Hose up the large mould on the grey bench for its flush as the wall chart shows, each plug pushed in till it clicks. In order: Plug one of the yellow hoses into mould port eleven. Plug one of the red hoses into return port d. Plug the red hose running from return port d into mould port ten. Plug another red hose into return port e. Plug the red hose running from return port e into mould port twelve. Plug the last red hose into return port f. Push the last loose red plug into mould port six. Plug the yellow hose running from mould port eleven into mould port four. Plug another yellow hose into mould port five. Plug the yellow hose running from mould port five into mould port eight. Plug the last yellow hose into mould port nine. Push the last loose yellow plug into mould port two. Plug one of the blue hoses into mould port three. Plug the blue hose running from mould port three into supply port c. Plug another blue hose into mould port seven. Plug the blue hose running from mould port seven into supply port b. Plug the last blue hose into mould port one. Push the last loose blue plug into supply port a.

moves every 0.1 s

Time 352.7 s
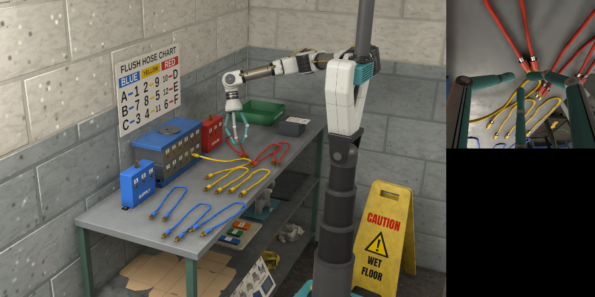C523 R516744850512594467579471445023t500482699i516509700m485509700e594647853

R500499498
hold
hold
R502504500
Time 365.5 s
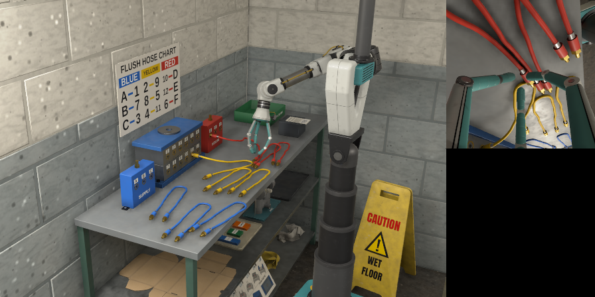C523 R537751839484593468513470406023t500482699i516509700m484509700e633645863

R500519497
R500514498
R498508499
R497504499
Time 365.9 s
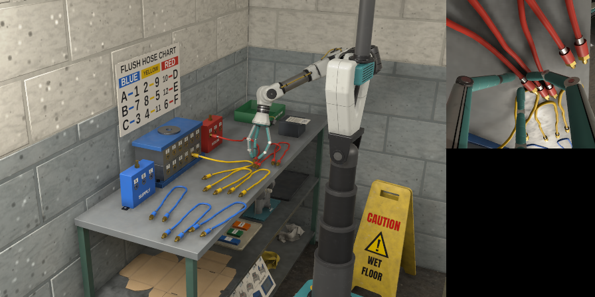C523 R537756839484593468514470406023t500482699i516509700m484509700e632648862

R496502500
R495501501
R496501501
R497501500
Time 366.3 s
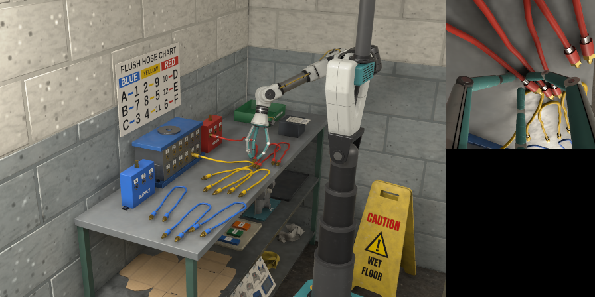C523 R535757840484593468514470406023t500483699i516509700m484509700e630649862

hold
R499500499t500499501
Rt500498501
hold
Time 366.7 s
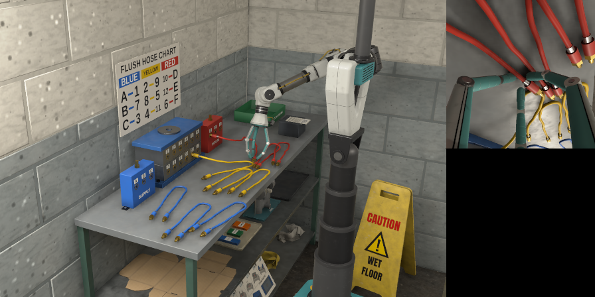C523 R535757840484593468514470406022t500484699i516509700m484509700e630649862

Rt500497501
hold
Rt500496501
hold
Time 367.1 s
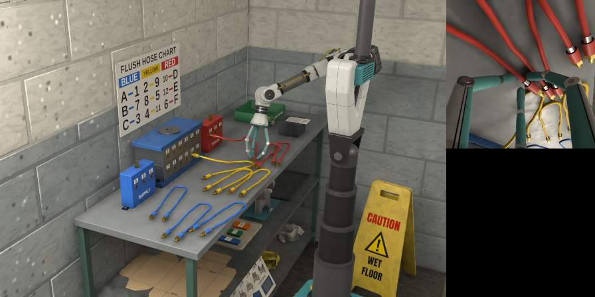C523 R535757840484593468514470406022t500484699i516509700m484509700e630649862

hold
Rt500495502
hold
hold
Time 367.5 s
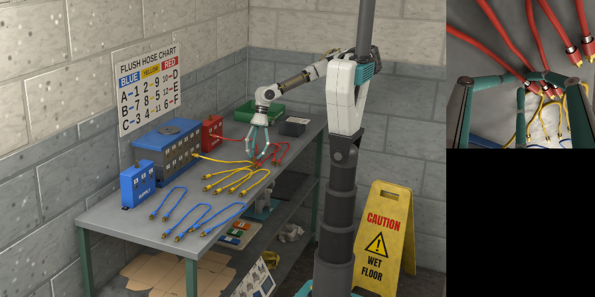C523 R535757840484593468514470406023t500483699i516509700m484509700e630649862

hold
Rt500494501
hold
R500500499500499500500
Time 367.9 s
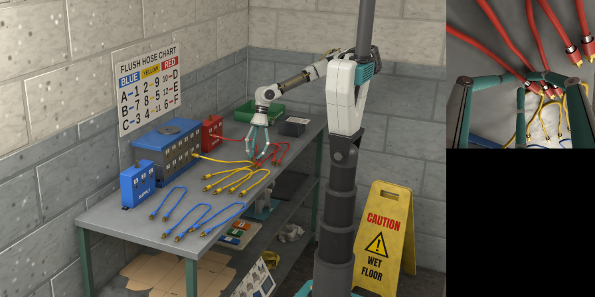C523 R535757840484593468514470406023t500483699i516509700m484509700e630649862

R500500498499496500500
R499500498498493500500
R498501497496488500500e486500499
R497501496494485500500
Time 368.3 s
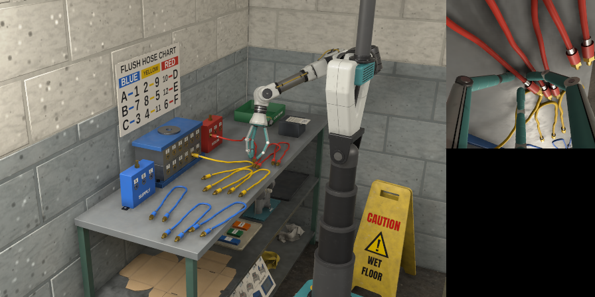C523 R535757840486592464522468408024t500482699i516509700m484509700e628649862

R497501495492483501500
R497501494492483501500
R498501493493485502500
R498501494494489502500t500496502
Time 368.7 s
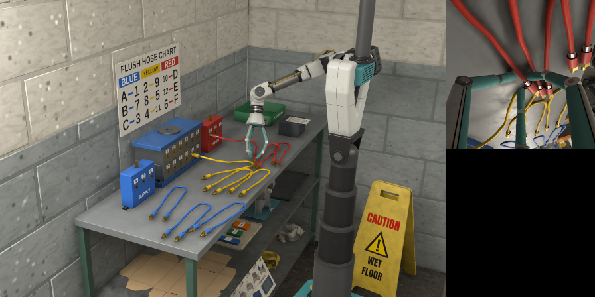C523 R534757838491590456537462415024t500481699i516509700m484509700e622650861

R499501495496493501500
hold
hold
hold
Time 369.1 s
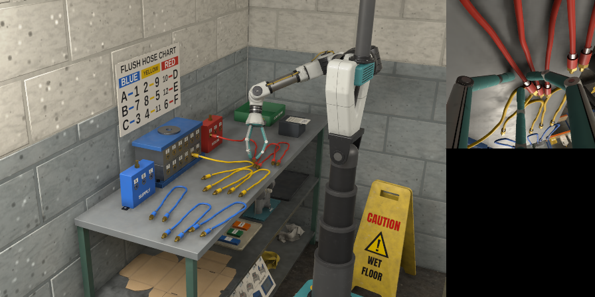C523 R534757838493588453542460419024t500481700i516509700m484509700e620651861

hold
Rt500497501
hold
R501503496t500505500i495497500m505497500
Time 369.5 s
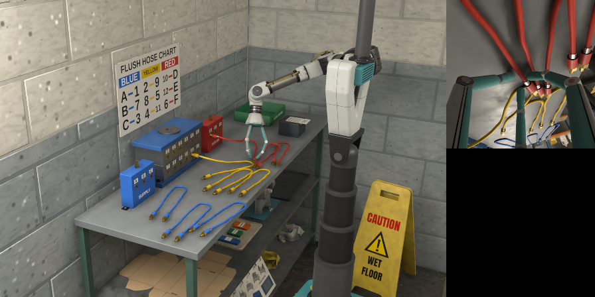C523 R534757838493588453542460419024t500482700i516509700m485509700e620651861

R502505496t500506500
R502507496t500506500i495497500m505497500
R502506497t500505500i500501499m506497499
R502506497t500504500m506497499
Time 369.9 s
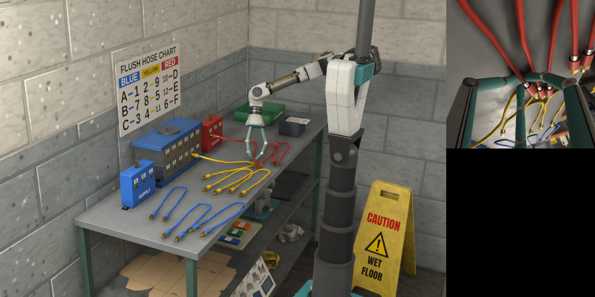C523 R534758837493588453542460419011t500491699i513508700m490506700e620652860

Rt500503501m505497500
R502505497t500502501m504497500
Rt500502501i500499500m504497500
Rt500503501m506497499
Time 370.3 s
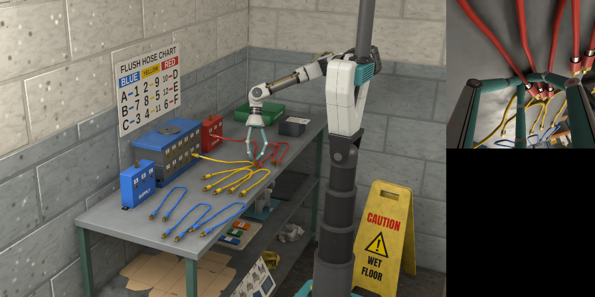C523 R534758838493588453542460419006t500496699i514511700m494504700e620652860

Ri501498500m506496499
Rt500503501m506495499
Rt500504501m507494499
R503503496t500506498i491492497m512491494
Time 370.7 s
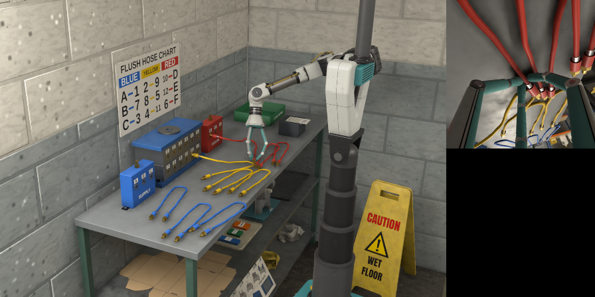C523 R534758838493588453542460419006t500499700i515512700m494505702e620652860

Rt500521490i472481487m531480482
Rt500534480i455471474m547471467
Rt500538478i452470470m550469463
hold
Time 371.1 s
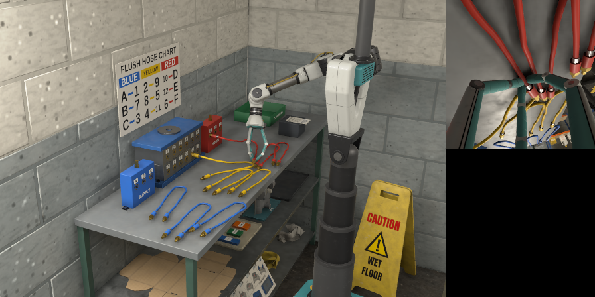C523 R534759837493588453542459419003t500501697i512511698m496505701e620652860

Rt500535481i454469472
hold
hold
hold
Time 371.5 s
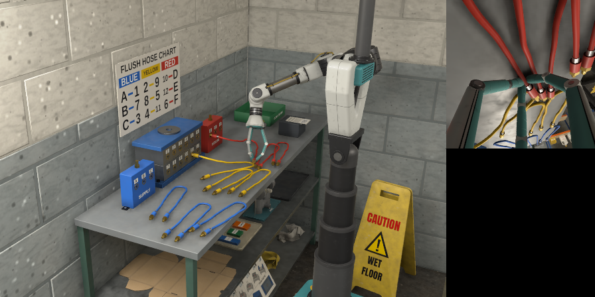C523 R534759837493588453542459419003t500501697i512511698m497505701e620652860

hold
hold
hold
hold
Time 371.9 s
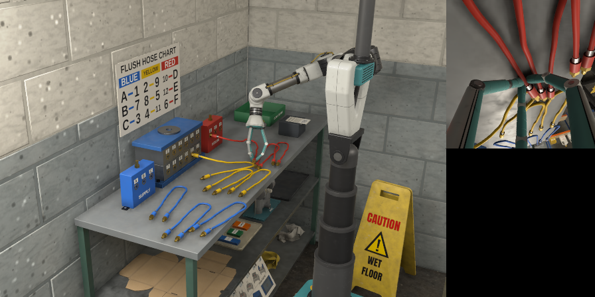C523 R534759837493588453542459419003t500501697i512511698m497505701e620652860

hold
hold
hold
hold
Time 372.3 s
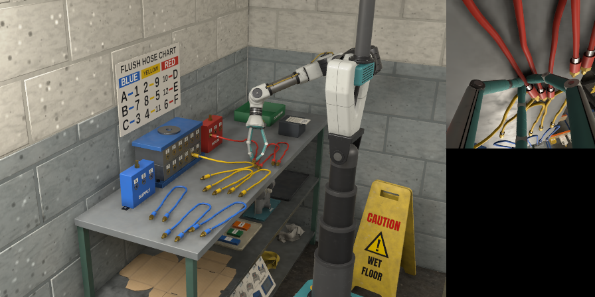C523 R534759837493588453542459419003t500501697i512511698m497505701e620652860

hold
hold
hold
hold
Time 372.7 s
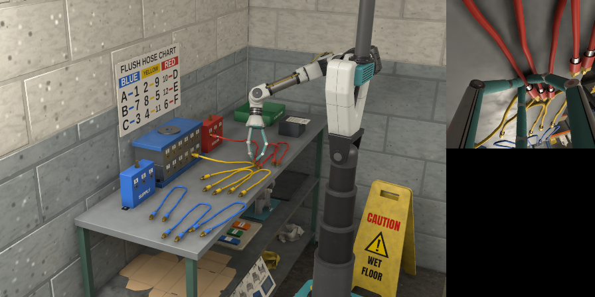C523 R534759837493588453542459419003t500501697i512511698m497505701e620652860

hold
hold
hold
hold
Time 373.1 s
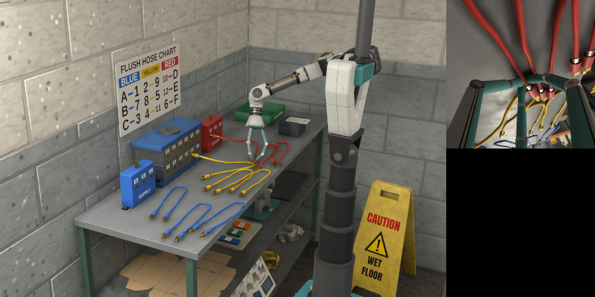C523 R534759837493588453542459419003t500501697i512511698m497505701e620652860

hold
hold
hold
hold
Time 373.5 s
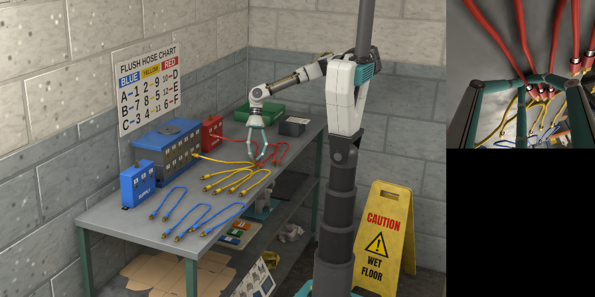C523 R534759837493588453542459419003t500501697i512511698m497505701e620652860

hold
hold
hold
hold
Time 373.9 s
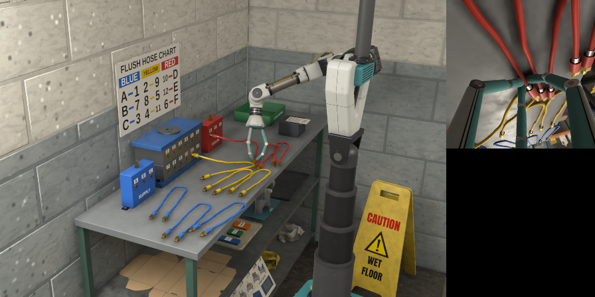C523 R534759837493588453542459419003t500501697i512511698m497505701e620652860

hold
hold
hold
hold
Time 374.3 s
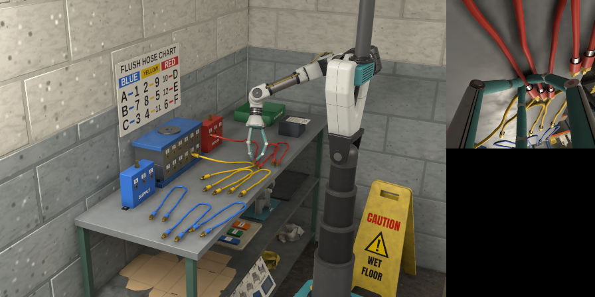C523 R534759837493588453542459419003t500501697i512511698m497505701e620652860

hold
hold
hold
R501497504
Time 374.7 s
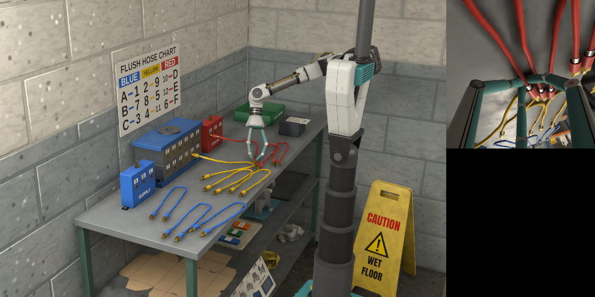C523 R534759837493588453542459419003t500501697i512511698m497505701e620652860

R501493511
R500492520
R499493527t500529486i462473479m542473472
R499497530t500521490i471479486m533479480
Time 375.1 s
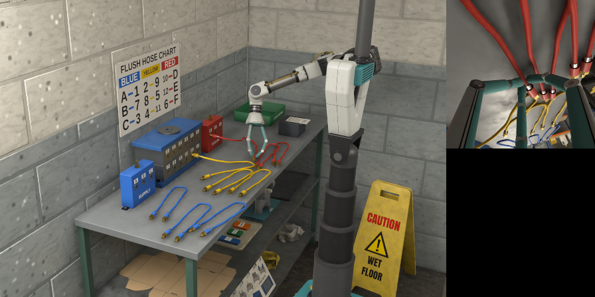C523 R534757844493588453542459419003t500501698i512511699m496504701e620652860

R499500530t500515494i478483491m526483486
R500503526
R500504520
R500504511e491501497
